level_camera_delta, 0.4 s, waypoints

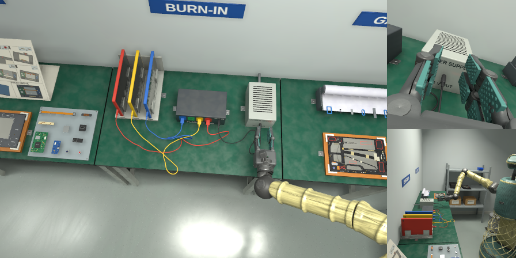R 288 1187 412, 7 14 99, 100 0 -7, 37. Base. Camera 1306, 0 94 34, 100 0 0

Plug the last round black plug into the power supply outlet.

R497445467481500502575 B500500500
